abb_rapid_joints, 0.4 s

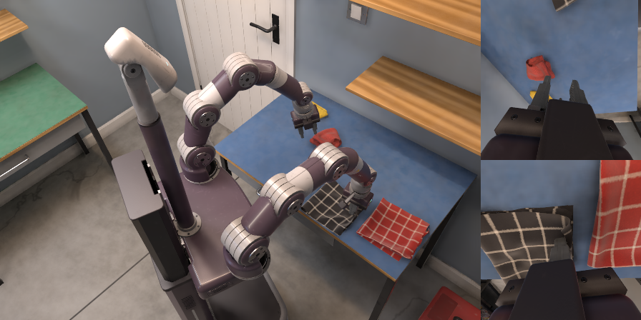R joints -12 56 18 71 4 35 -19, 524 -85 777, -2 3 -100, 46 -88 -4, 0. L joints 0 17 29 92 -7 31 -100, 498 205 947, 20 7 -98, -95 27 -17, 40. Torso joints 683. Base. Camera -91 -702 2066, 21 62 -76, 91 -42 -9
T_ROB_R: MoveAbsJ [-11.6,56.1,18.2,71.1,3.6,35.1,-19.1], vmax, fine, tool0;
T_ROB_R: g_MoveTo 0.0;
T_ROB_L: MoveAbsJ [0.2,16.8,29.0,92.0,-7.3,30.9,-99.5], vmax, fine, tool0;
T_ROB_L: g_MoveTo 39.8;
Set_torso [683.0];
Set_base [0.0,0.0,0.0];

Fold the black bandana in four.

T_ROB_R: MoveAbsJ [-9.4,56.8,17.7,70.0,3.3,36.0,-20.9], vmax, fine, tool0;
T_ROB_R: g_MoveTo 2.7;
Set_base [0.0,-0.1,0.0];
